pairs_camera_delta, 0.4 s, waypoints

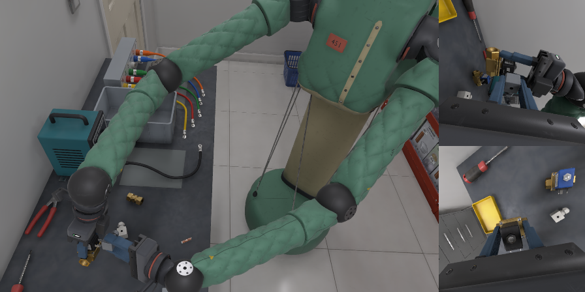R -335 252 799, -25 79 56, 14 -54 83, 45. L -269 243 779, -91 -30 29, 10 -83 -55, 27. Camera 940, 7 -67 -74

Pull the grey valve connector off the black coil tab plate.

R: position x=-1 y=-1 z=-1 rotation rx=-0.1 ry=+0.0 rz=+0.0 grip=-10 | L: position x=+31 y=+4 z=+1 rotation rx=+0.0 ry=-0.9 rz=-1.0 grip=-27
